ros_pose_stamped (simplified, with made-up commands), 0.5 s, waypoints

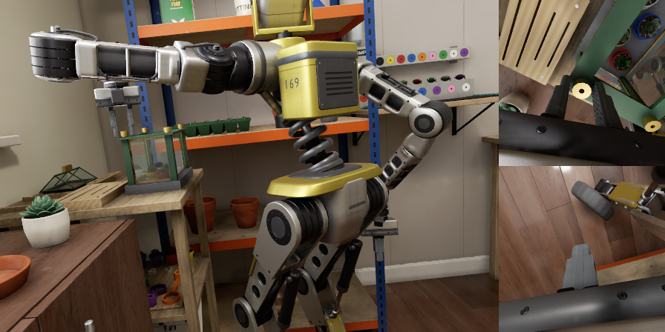R -24 -270 528, -9 11 -99, 64 77 3, 0. L 336 353 1007, 0 0 -100, -29 -96 0, 30. Base. Camera -625 618 1033, 81 -57 -17, -59 -80 -10
right_pose: {position: {x: -0.0239, y: -0.2701, z: 0.5281}, orientation: {x: -0.337, y: -0.939, z: -0.039, w: 0.059}}
right_gripper: {position: 0.0000}
left_pose: {position: {x: 0.3359, y: 0.3529, z: 1.0072}, orientation: {x: -0.989, y: 0.149, z: 0.002, w: 0.001}}
left_gripper: {position: 0.0298}
base: {forward: 0.0000, left: 0.0000, turn_left: 0.000}

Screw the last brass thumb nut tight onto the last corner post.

right_pose: {position: {x: -0.0238, y: -0.2701, z: 0.5281}, orientation: {x: -0.337, y: -0.939, z: -0.039, w: 0.059}}
right_gripper: {position: 0.0003}
left_pose: {position: {x: 0.3366, y: 0.3536, z: 1.0061}, orientation: {x: -0.921, y: -0.390, z: 0.001, w: -0.001}}
left_gripper: {position: 0.0308}
